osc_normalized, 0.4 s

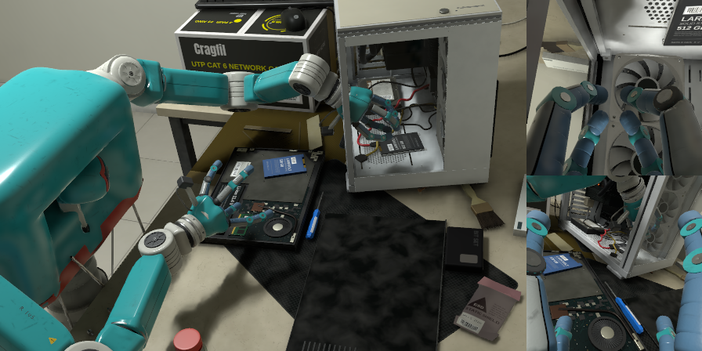R 387 154 146, 38 92 5, 82 -32 -48, 126, tips 0 -73 123, 72 0 123, 0 72 123, -72 0 123. L 624 425 142, 76 15 -63, -61 52 -60, 20, tips 0 17 123, 17 0 123, 0 -16 123, -16 0 123. Camera 905 -751 936, -37 72 -59, 92 36 -14

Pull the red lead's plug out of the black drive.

[0.000, 0.000, 0.000, 0.000, 0.000, 0.000, -1.00, 0.000, 0.000, 0.000, 0.000, 0.000, 0.000, 0.000, 0.000, 0.000, 0.000, 0.000, 0.000, 0.007, -0.038, 0.011, -0.007, 0.008, 0.021, 0.69, 0.000, 0.000, 0.000, 0.000, 0.000, 0.000, 0.000, 0.000, 0.000, 0.000, 0.000, 0.000]
